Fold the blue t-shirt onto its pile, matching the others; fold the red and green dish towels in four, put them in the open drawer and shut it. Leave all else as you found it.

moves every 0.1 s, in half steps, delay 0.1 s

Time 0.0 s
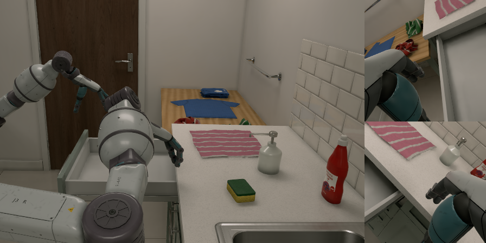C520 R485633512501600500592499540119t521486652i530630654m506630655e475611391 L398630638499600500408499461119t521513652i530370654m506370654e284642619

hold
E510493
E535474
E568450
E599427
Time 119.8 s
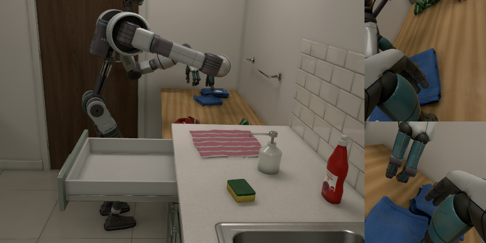C520 R556652874496598518478482596110t521493654i530623655m505623655e544585731 L521649889498600507438494578055t522480653i530404655m505404655e407636912

R495506492494496498500 L482500498496476494500
R497506490494496498500 L482500498494474494500
R497506490494496498500 L480500497494474494500
R497504490492496497500 L480498497496474494500
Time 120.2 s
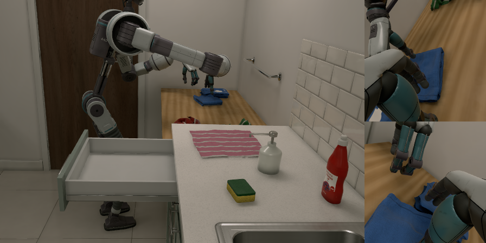C520 R555654872497599514475486596110t521493654i530623655m505624655e544585731 L517649889502600503424500565055t522480653i530404655m505404655e397640909

R495504490492496499500 L480500497496476494500
R495506492494496500500 L480500497496476494500
R496508492494498498500 L480500497496474494500
R497506490494498498500 L482500498496474494500
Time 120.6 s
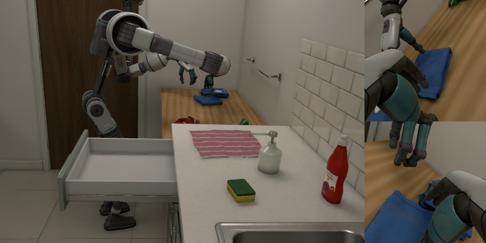C520 R554655870498600509472491595110t521493654i530623655m505624655e544583732 L512649888506600500413505550055t522480653i530404655m505404655e388643905

R495504490494496498500e503486503 L480500497494474494500e464524466
R495506490494496500500 L480500497494476494500e464524464
R495506490494496500500 L480500497496476494500e464522464
R497506490494496498500 L482500498498476495500
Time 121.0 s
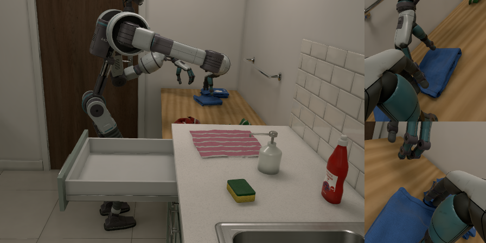C520 R553656867499600505469495595111t521493654i530623655m505624655e545581732 L509648887511599497406511532055t522480653i530404655m505404655e380648899

R498502495496498499500 L488500498499484497500
hold
L500500500500500500500
hold
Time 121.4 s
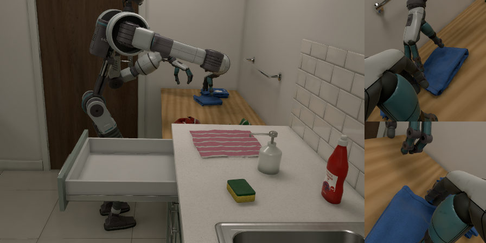C520 R552656866499600502468498595111t521493654i530623655m505624655e545580733 L506648887514599497403514520055t522480653i530404655m505404655e375651894

R500504500
R500518500
R500534500502500501500
R501542498
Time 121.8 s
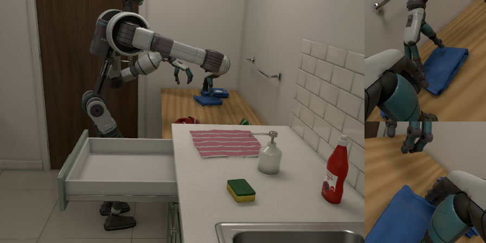C520 R552658866499600502468498595111t521492654i530623655m505624655e545581733 L506648887514599497403514521055t522480653i530404655m505404655e375651894

R501538498502500501500 L502500501
R500526500
R499516502
R500510500
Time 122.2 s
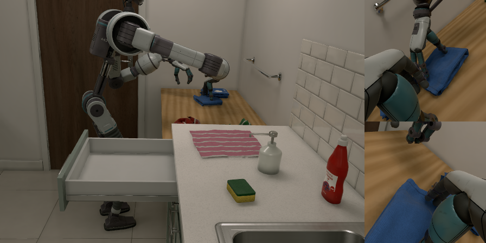C520 R552666866499600503468497595111t521493654i530623655m505624655e543587733 L506648887514599497403514521055t522480653i530404655m505404655e375651894

R498508499
R500508500
R500508500
R500510500
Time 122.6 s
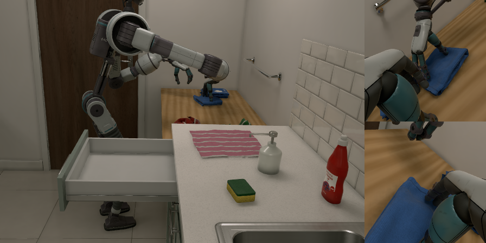C520 R552668866499600503468497595111t521492654i530623655m505624655e543588734 L506648887514599497403514521055t522480653i530404655m505404655e375651894

R500508500e501498503
hold
hold
Rt500502500i500499500
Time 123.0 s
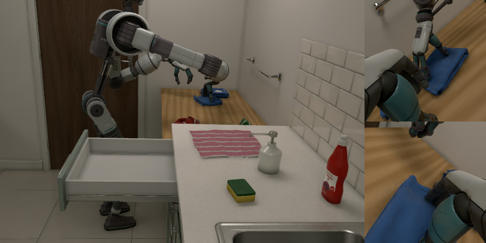C520 R552669866499600503468497595111t521492654i530623655m505624655e543588734 L506648887514599497403514521055t522480653i530404655m505404655e375651894

Rt500506502i500495501m500498500
Rt500511502i500492501m500496500
Rt500510502
Rt500495498i500503499m500501499
Rt500496499i500502499m500500499
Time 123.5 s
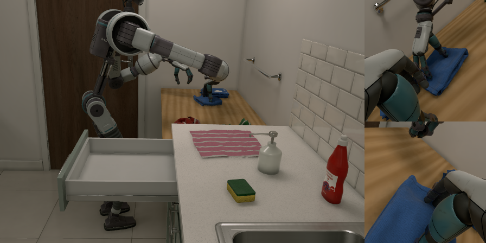C520 R552669866499600503468497595097t521501655i530616656m506620655e543588734 L506648887514599497403514521055t522480653i530404655m505404655e375651894

Rt500500499i500499500m500498500
hold
Rt500501500i500498500
Rm500499500
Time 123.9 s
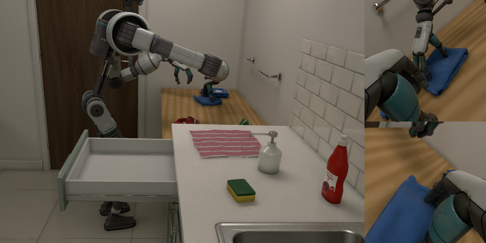C520 R552669866499600503468497595097t521500655i530616655m506619654e543588734 L506648887514599497403514521055t522480653i530404655m505404655e375651894

Rt500497500i500501500
R500502500t500497499i500502500
R500506500
R499506496500502500500
R500502487500504500500t500498500
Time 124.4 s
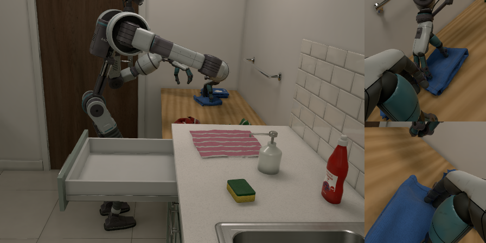C520 R552670866499600503468497595100t521497654i530617655m506618655e543588734 L506648887514599497403514521055t522480653i530404655m505404655e375651894

R502500482500506500500
R500500481502508501500
R500500481500508500500
R500500481500506500500
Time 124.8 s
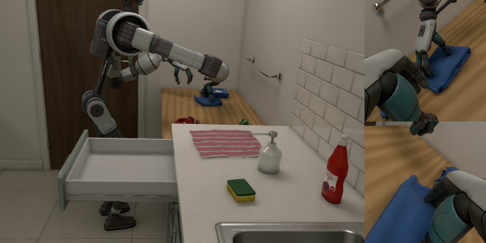C520 R552670862499600503473496596102t521496654i530618655m506618655e543588730 L506648887514599497403514521055t522480653i530404655m505404655e375651894

R502500482500506500500
R500502481500508500500
R500500483500512500500
R501500485500516500500e503486480
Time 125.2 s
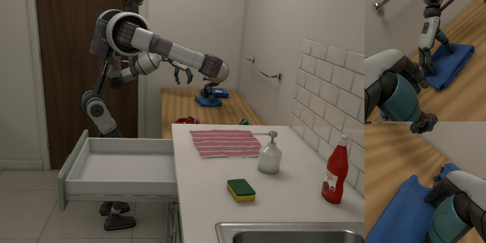C520 R553670859499600503478497598102t521496654i530618655m506618655e543587726 L506648887514599497403514521055t522480653i530404655m505404655e375651894

R500502487500518500500e502484482
R498500489500520500500
R498500489502520501500
R500500489502520501500
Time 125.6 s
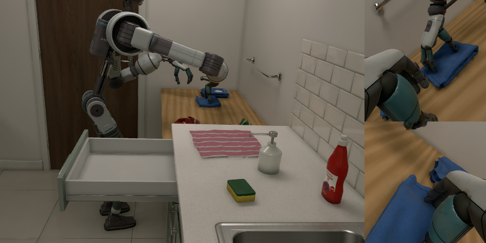C520 R552670856500600503492497600102t521496654i530618655m506618655e543584721 L506648887514599497403514521055t522480653i530404655m505404655e375651894

R500502487500520500500 L500500500
R498500489500520500500
R498500489500520500500
R498500489500520500500
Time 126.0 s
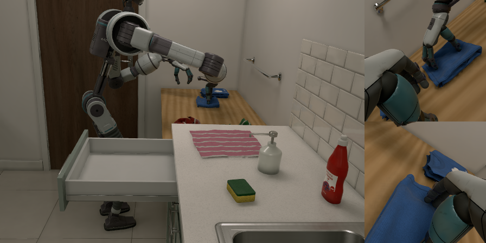C520 R552670853500600504507496600102t521496654i530618655m506618655e543584717 L506648887514599497403514521055t522480653i530404655m505404655e375651894

R498502487500520500500
R498502489500518500500
R500500487501520498500
R498500489501520498500e495512485
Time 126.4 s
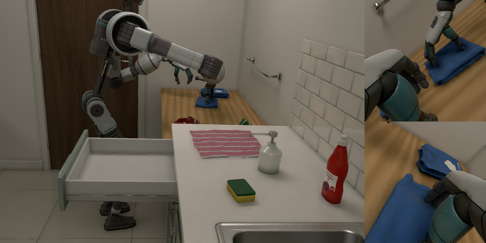C520 R552670851500600503521497598102t521496654i530618655m506618655e542586714 L506648887514599497403514521055t522480653i530404655m505404655e375651894

R497502490500520500500
R499500496500520500500
R501500498500522500500
R499502497500522500500
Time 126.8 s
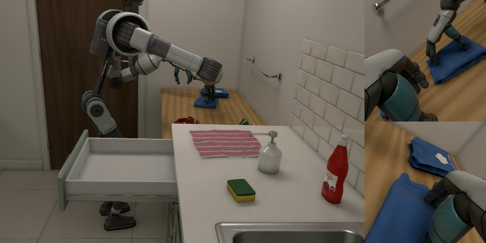C520 R552670849501600504536496593102t521496654i530618655m506618655e540589711 L506648887514599497403514521055t522480653i530404655m505404655e375651894

R496502499500522500500
R497502497498522499500
R498500499499522497500
R498500499501522498500
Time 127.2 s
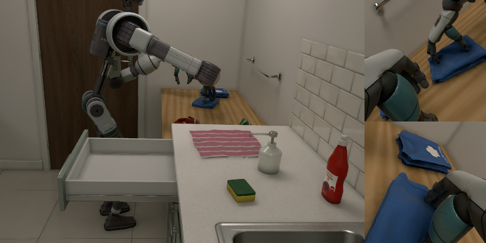C520 R552670848501600503551497586102t521496654i530618655m506618655e538594711 L506648887514599497403514521055t522480653i530404655m505404655e375651894

R499502497500522500500
R499502497500522500500e495514507
R499500497501522498500
R499502497501522498500
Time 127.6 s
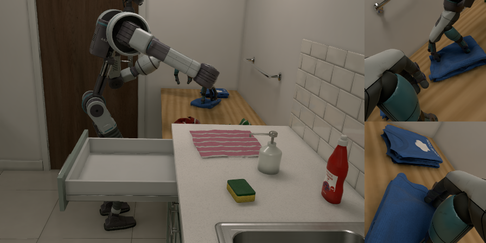C520 R552670848502600503565497576102t521496654i530618655m506618655e537598711 L506648887514599497403514521055t522480653i530404655m505404655e375651894

R499502497498524499500
R498500499498524499500
R498500499500522500500
R499502497500522500500
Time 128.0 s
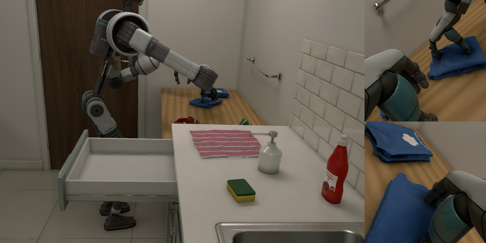C520 R552670848502600502577497564102t521496654i530618655m506618655e536602713 L506648887514599497403514521055t522480653i530404655m505404655e375651894

R501500498498522499500e496508516
R499500497499522497500
R498500499501522498500
R496504499500522500500
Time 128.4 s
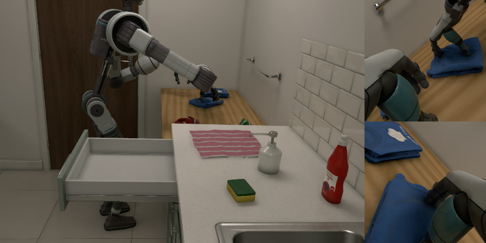C520 R552670847503600502586496550102t521495654i530618655m506618655e534604716 L506648887514599497403514521055t522480653i530404655m505404655e375650894

R499500497498522499500
R501500498498522499500
R500502500500522500500e499510521
R499502497500522500500
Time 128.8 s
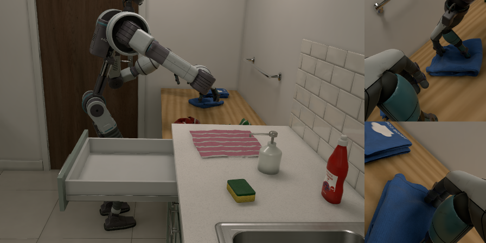C520 R551670847503600502593497536102t521495654i530618655m506618655e533608720 L506648887514599497403514521055t522480653i530404655m505404655e375651894

R499502497499522497500
R499500497499524497500
R498500499498524499500
R501500498500522500500
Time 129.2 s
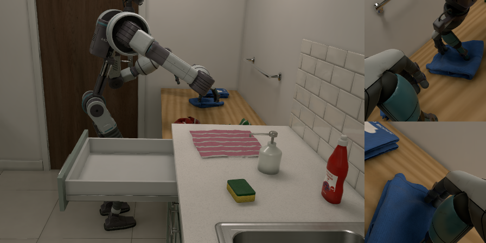C520 R551670846503600501598497519102t521495654i530618655m506618655e532611724 L506648887514599497403514521055t522480653i530404655m505404655e375651894

R500500500500516500500
hold
hold
hold
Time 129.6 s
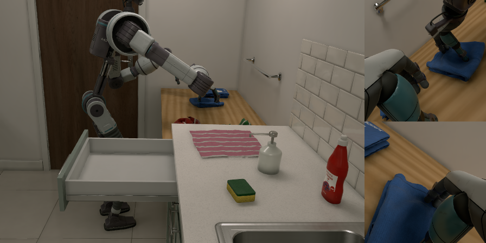C520 R551670846503600501599497510102t521495654i530618655m506618655e531613727 L506648887514599497403514521055t522480653i530404655m505404655e375651894

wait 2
R496486492501496498500e507486488 L500500487498492499500t500498500i500501500m500501500
R493470485503490497500t501501500 L501500475496486499500t500495500i500504500m500505500
R492462482504488495500t501505500i500497500m500498500 L501500467494482498500t500497500i500502500m500501500
R490462481504488495500t501509501i500494500m500497500 L501500467496482501500t500493499i500504499m500502499
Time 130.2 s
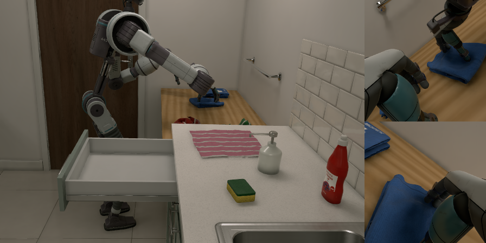C520 R551667844504600501599495513102t521496654i530618655m506618655e532610724 L506648885514599496402515515052t522478653i530406655m505406655e375652891

R491462484504490495500t500510501i500493500m500496500 L501500468496482501500t500499500i500502500m500502500
R493464485503490497500t500496499i500503499m500499500 L503500469496482499500t500498500m500502500
R488480485504488499500t500497498i500502499m500497500e504484465 L511508470496486499500t500495500i500504500m500503500
R483492483505486498500t500500499i500498500m500494500 L519512471496492499500t499500500i499500500m500501500
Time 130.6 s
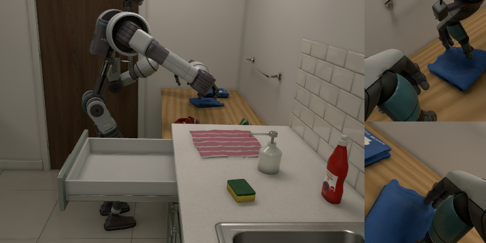C520 R549659841508600505597491521089t522504655i530612655m506615655e533608717 L507648878515599495401515501046t522475653i530409654m505409655e376657883

R481500481505484498500t500507499i500492500m500490500 L523514472498494499500t500501500
R483500483504484499500t500510500i500489500m500489500 L522514470499494497500i500499500m500499500
R483500483504484499500t500511500i500489500m500489500 L522514470499492497500
R488500487t500511500i500489500m500489500 L516512480
